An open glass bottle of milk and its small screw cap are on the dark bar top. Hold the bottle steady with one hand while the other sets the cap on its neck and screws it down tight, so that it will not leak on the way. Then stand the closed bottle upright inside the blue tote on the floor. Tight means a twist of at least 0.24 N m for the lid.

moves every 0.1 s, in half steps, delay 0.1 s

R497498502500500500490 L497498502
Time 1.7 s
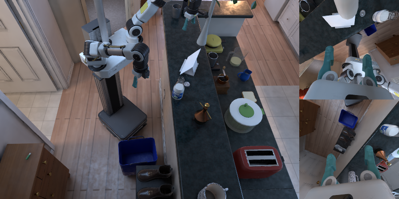C556 R495708414500600500569500572072e432689451 L564696509500600500430500428072e521683562

R500500509499506498500 L497498502498500497500
R507502521500514496500 L499500503496498493500
R518506540498526492500 L500500504495496487500
R531510560498540488500 L500502504491494480500
R541518578499556482500 L503502505487492473500e474488544
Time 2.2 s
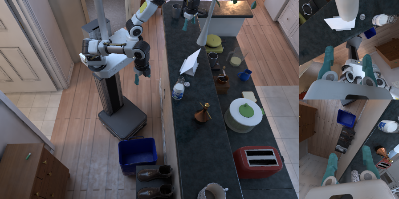C556 R498710419503600499579498562062e430687452 L565696509507600498432503427072e519682565

R551524591502566478500 L503502505484490468500e477496554
R556532597504572475500e482482521 L503502505482490464500
R560538595506574474500e488492511 L505502504481490465500
R559542589508572473500e496496505 L505500502481490467500
R561548585512572473500e505490513 L505500502481492465500
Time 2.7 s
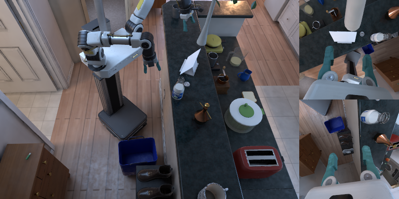C556 R512718442520598493598480505062e425681459 L566698510536592485441511420072e511680579

R563554584516572471500 L504500503481492465500
R563558580516570471500 L503500505479492466500
R562562575517568470500 L501500506477492467500
R564564570521568468500 L503500505477492467500
R565570562524568466500 L502500503479492466500e496526541
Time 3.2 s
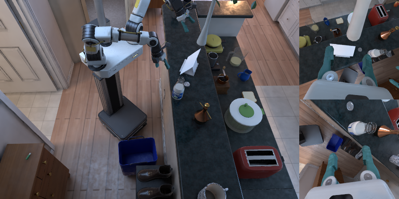C556 R529734463537592487573463443062e430678466 L568698510564572474451512414072e505683592

R567572554524566466500 L501500502480494468500e513536541
R569576546526564465500 L503500501477494467500e521542541
R571580541530562463500 L504500503475494468500e518538536
R569582530532560464500 L503500505477496467500e516538532
R570582523536560462500 L500498504477496467500e517538530
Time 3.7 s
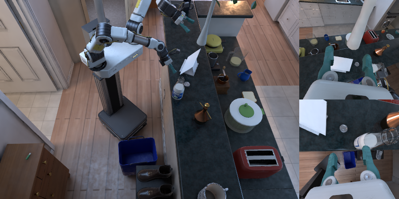C556 R548755475554583482517469407062e446680472 L570699511583544467459507409072e506691602

R567576513534556463500 L497498504478496469500
R558566505530546467500 L497498502480498472500
R543550499523534476500 L497498502484498479500
R530532497517524481500 L496498500489500485500
R516518496509514488500 L495498498495500491500
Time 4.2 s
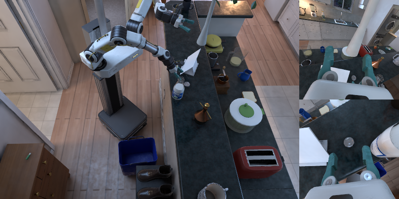C556 R563773477565573478472496404062e464690479 L570699512591517463463500407072e508697607

L496498500498500497500
R500498500
hold
hold
hold
hold
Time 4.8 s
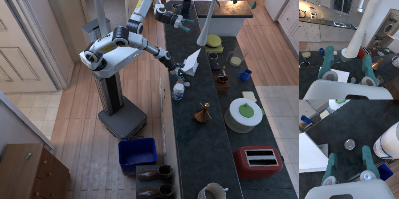C556 R565774477567571477468500405062e466692480 L570699512592514463463500407072e508698608

hold
R493496499 L493496499
L491496500
hold
L496496500
hold
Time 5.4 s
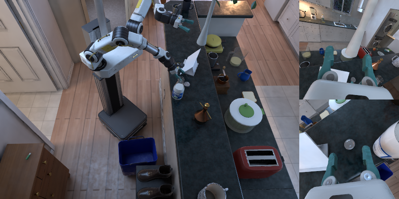C556 R565774477567571477468500405062e466692480 L570699512592514463462500407072e508698608

hold
R505506497
R515516494
R528530489
R539540488
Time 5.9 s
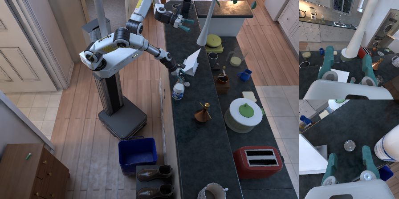C556 R567777476567571477468500405062e468694480 L570698512592514463463500407072e508698608

R539544488
R533542489
R521534493501500497500
R510528497
R502518499
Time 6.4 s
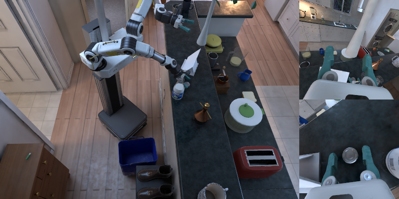C556 R576788473567571477467500405062e476706478 L570698512592514463462500407072e508698608

R499512498
hold
R497500499
hold
hold
R496498500500500500460
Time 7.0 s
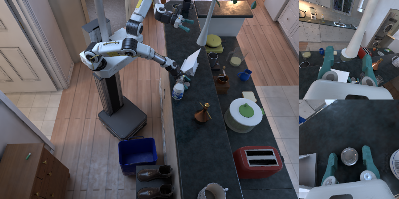C556 R577790473567571477468500405062e477709478 L570698512592514463463500407072e508698608

R496498500500500500460
R496498500500500500460
hold
R497498502500500500460
R498498501500500500490
R498498501500500500490
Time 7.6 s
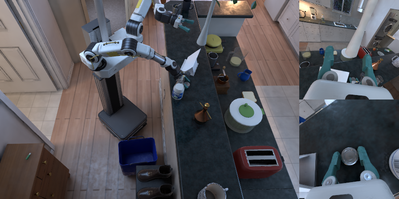C556 R577790473567571477467500405041e477709478 L570698512592514463463500407072e508698608

R497494499499500498490 L496498500
R496484500
R492468502
R488450502499498498500
R484430504
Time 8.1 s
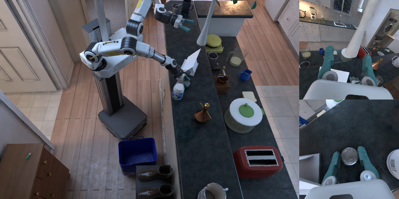C556 R576786473567570477468500405041e476707478 L570698512592514463462500407072e508698608

R481410506500496496500
R479398507499494494500
R475392505499492494500
R473390501499488494500
R470392496499482494500 L495498498
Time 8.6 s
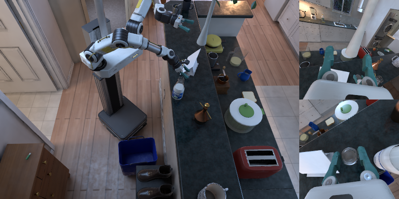C556 R572762474572567480472500404041e466693477 L570698512592514463462500407072e508698608

R468398488498476492500 L494502494499500498500
R466414480500470491500 L489506485498500497500
R462432473500466491500 L485516469497502495500
R461448467500464491500 L481526453498504492500
R457466460501464490500 L473540435496508489500
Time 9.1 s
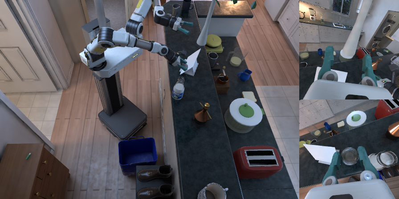C556 R563740470579561497496500400041e449684468 L568701508592511462462500408072e509697606

R456478454501462490500 L467552424493512488500
R456486449504460491500 L463562417494518490500
R456490446504460491500 L460568417494524490500
R456496442504462491500 L461574421495530491500
R458500441502462492500 L463576429497534495500
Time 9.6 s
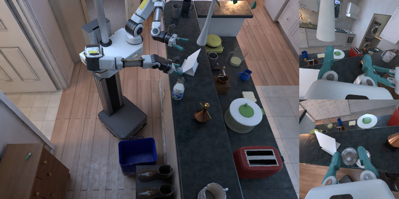C556 R553736458580555524529500404041e434702440 L560717487586500448448500414072e518690590

R463504443503462494500 L466580439498536497500
R470508446503466494500 L468580447499538498500e554538465
R476510456503472496500 L471580457502540499500
R482508467503478496500 L474580466503542501500
R489504481 L476574477504540503500
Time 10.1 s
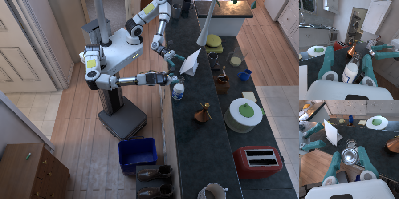C556 R545737444572551547555500417041e430725430 L553737472564497423423500436072e531696578

R492500490500494500500 L477568483504538503500
L483554489504532503500
L487542493503524501500
L492528498503516501500
L496514500503508501500
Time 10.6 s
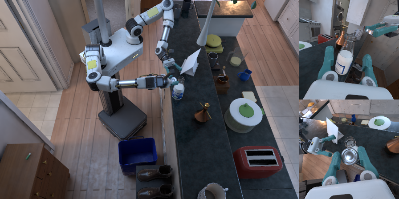C556 R544738442570550551559500419041e431728430 L548752468541499409409500459072e538708579

L498504501
L498500501500502500500
hold
hold
hold
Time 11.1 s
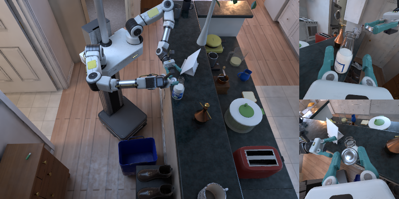C556 R544738442570550551559500419041e431728430 L548753467538500407407500462072e539710580

hold
L497498504
R497498504
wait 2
L498498501
hold
L500498496
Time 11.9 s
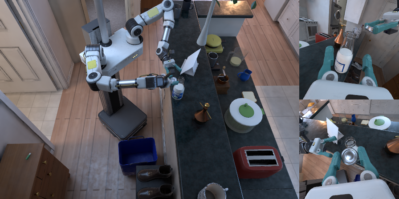C556 R544738442570550551559500419041e431728430 L548753468538500407407500462072e539710580

L504498486e509510491
L510498469
L519498453
R498500501 L522498442
L523498439
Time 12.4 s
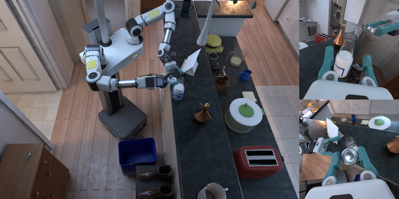C556 R544738442570550551559500419041e431728430 L551753461538500407407500462072e541712575

L519498444
L517496452
L513496465
L507498480
L502498492
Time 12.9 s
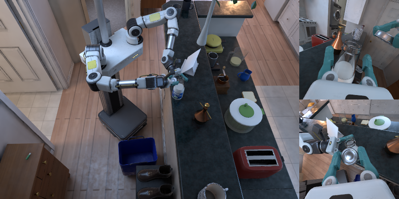C556 R544738442570550551559500419041e431728430 L557753447538500407407500462072e544714563

hold
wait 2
L498498501500500500460
L498498501500500500460
L498498501500500500460
L497498502
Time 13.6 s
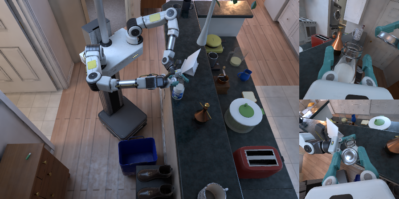C556 R544738442570550551559500419041e431728430 L557753446538500407407500462072e544715562

hold
L497498502500500500460
L498498501500500500490
L498498501500500500490
L497498502500500500490
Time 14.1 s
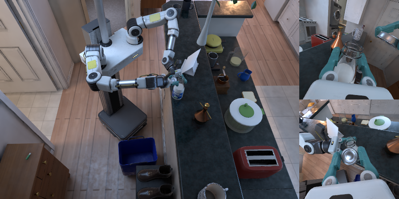C556 R544738442570550551559500419041e431728430 L557753446538500407407500462043e544715562

hold
hold
hold
hold
hold
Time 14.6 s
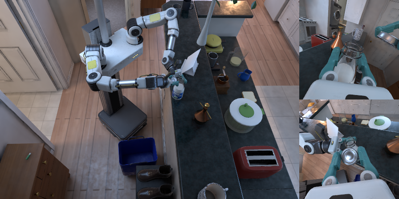C556 R544738442570550551559500419041e431728430 L557753446538500407407500462043e544715562

R507500508
R518504515
R531510524
R539512529
R537512530501500497500
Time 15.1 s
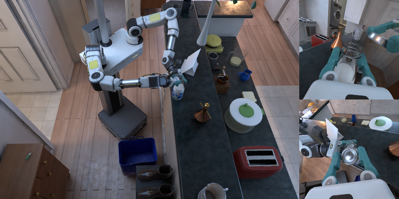C556 R549740445570550551559500419041e435728430 L557753446538500408408500462043e544714562

R532510525
R522508520
R515506515
R508502510
R505500509
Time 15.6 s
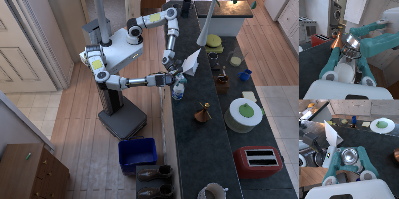C556 R556743450570549551559500419041e442729433 L557753446538500408408500462043e544714562

R504498507
R503498505498500501500
R501500506493500508500
R501502506488500516500
R504504507485500522500
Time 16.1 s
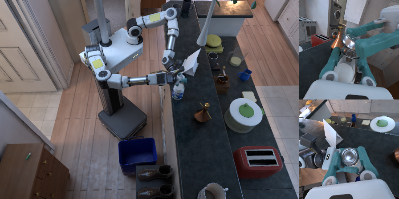C556 R557743451568554549559500419041e444728434 L557753446538500408408500462043e544715562

R501504506483500523500
R500504504486500519500e526468522
R497504504489500513500
R497504502
R496502500497502504500 L496498500
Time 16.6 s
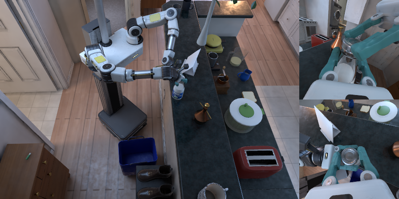C556 R558744451558569542559500419041e450720438 L557753446538500408408499462043e544715562

R496502500499510503500
R498502501500520500500
R498500501500528500500
R498500501500536500500
R498502501500540500500
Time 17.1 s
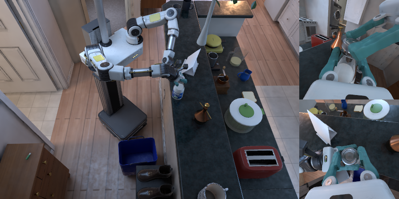C556 R558745451564570532545500411041e447716438 L557753446538500407407500462043e544715562

R498502501500538500500
R498502501501530502500
R498502501501520502500
R498500501500510500500
hold
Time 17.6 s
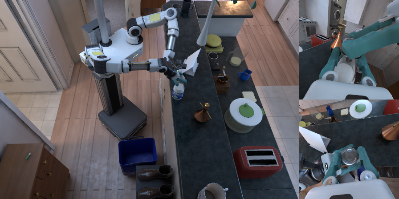C556 R558745450570570514520500402041e443706441 L557753446538500407407500462043e544715562

hold
R497498504 L497494502
R497494504 L497492502
R492490507 L491488505
R484486511 L483484510
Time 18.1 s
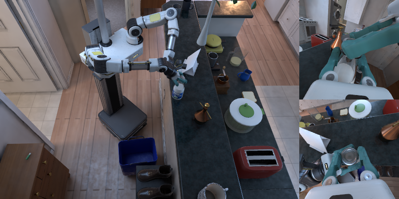C556 R558744450570570514520500402041e443706441 L557753446538500407407499462043e544714562

R471486518500500500500 L473482517e495490512
R465486524e476476506 L464482522
R462490526e474474507 L461486524
R464494525e475480505 L463490523
R470498519 L470494517
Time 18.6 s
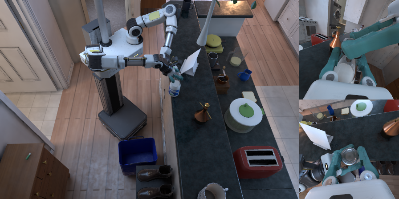C556 R552742455570570514519500402041e437700442 L551751450538501408408499462043e542711565

R480498513500500500500 L481494511
L490494506
hold
hold
R495498503500500500521
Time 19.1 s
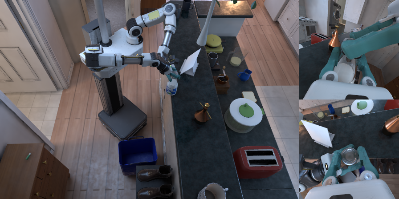C556 R548742457570570514519500402041e433698443 L547751453538500407407499462043e542710567

R495498503
hold
hold
hold
hold
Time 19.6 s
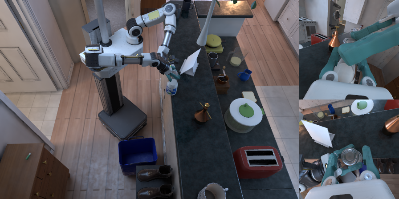C556 R548742457570570514519500402062e433698443 L547751453538500407407500462043e542710567

R497498502497496502500 L497496502
R497498502487486505500
R495496503475472509500
R494496501460458515500
R494496501451446518500
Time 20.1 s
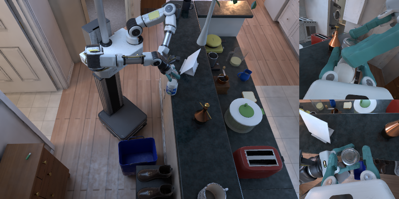C556 R547742458564575514533489406062e435699442 L547751453538500407407500462043e542710567

R496496500450436521500
R497498502452432525500
R497500502455428525500
R494500501459426525500
R494502501464424525500
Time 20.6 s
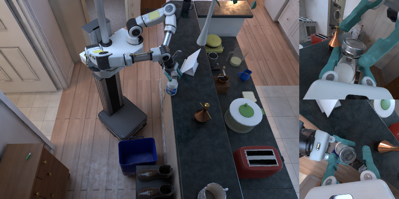C556 R547742457540591509583469453062e446703445 L547751453538500408408500462043e542710566

R494502501468424525500
R494504501472422527500
R494504501477422529500
R494504501482426529500
R491504500488436523500
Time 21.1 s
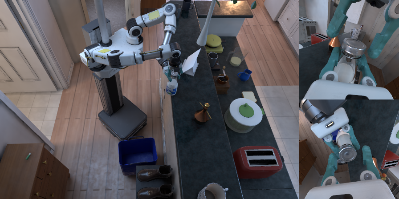C556 R546743457512599504596487525062e461707452 L547751453538500408408500462043e542710567

R491502500491454517500
R493500499494472510500
R494498501
hold
R494498501
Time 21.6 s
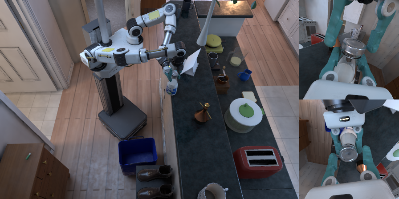C556 R546744457501600500585499553062e468710459 L547751453538500407407500462043e542710567

hold
hold
R496498500500500500500
hold
R494498501500500500460
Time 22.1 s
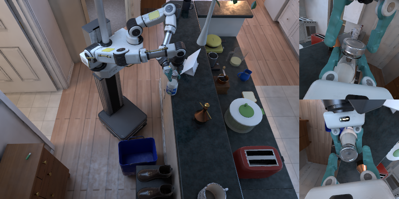C556 R546744457500600500585500553062e468710459 L547751453538500407407500462043e542710567

R494498501500500500460
R494498501500500500460
hold
R495498503500500500460
R497498502500500500490
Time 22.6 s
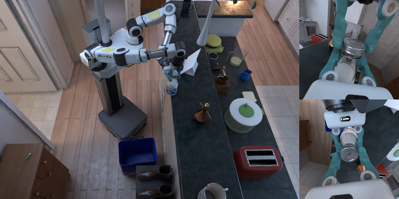C556 R546744457500600500585500553042e468710459 L547751453538500408408500462043e542710567

R497498502500512500490
R496498500499534498490
R494498501499562498500
R494498501500588500500
R495498503500600500500
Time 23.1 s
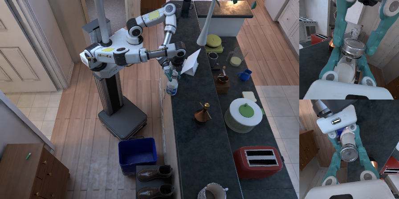C556 R546744457500600500597500524042e468709459 L547751453538500407407499462043e542710567

R497498502499604498500
R497498502499606498500
R495498503500606500500
R495498503500606500500
R495498503500604500500
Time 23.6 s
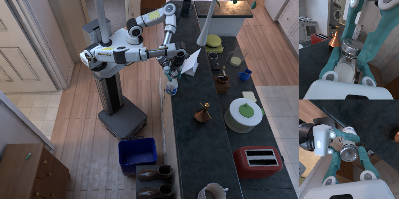C556 R546744457500600500576500435042e468708460 L547751453538500407408499462043e542710567

R497498502500604500500
R497498502500604500500
R497498502499606498500
R495498503499606498500
R494498501500604500500
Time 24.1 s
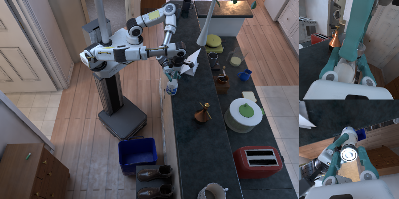C556 R546744457499600500490500401042e468707461 L547751453538500407408499462043e542710567

R496498500500604500500
R497498502500606500500
R497498502500606500500
R497498502499604498500
R496498500499606498500
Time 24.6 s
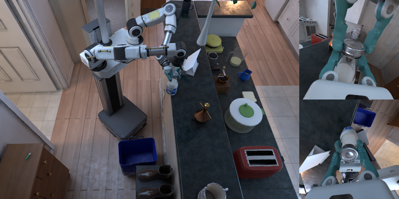C556 R546744457499600500413499450042e468705462 L547751453538500407407499462043e542710567

R496498500500606500500
R496498500500606500500
R497498502500606500500
R497498502499606498500
R497498502499592498500
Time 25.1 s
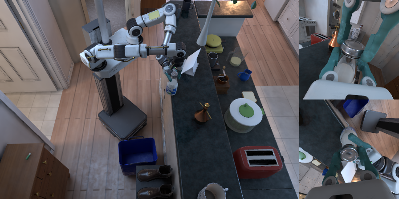C556 R546744457499600501409499542042e467704464 L547751453537500407407500463043e542710567

R496498500500570500500
R495498498500544500500
R495498498500520500500
hold
hold
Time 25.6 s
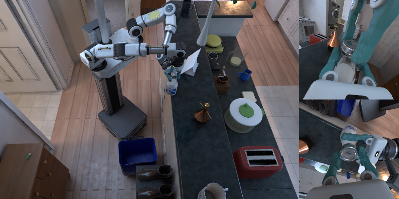C556 R546744457500600501434499575041e467703465 L547751453536500407407500464043e542710567

hold
hold
L497494502499496498529
hold
hold
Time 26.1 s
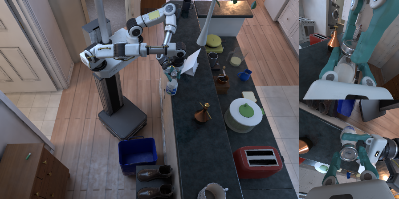C556 R546744457500600501434499575041e467703465 L547751453536500407407500464043e542710567

hold
L497498502
hold
hold
hold
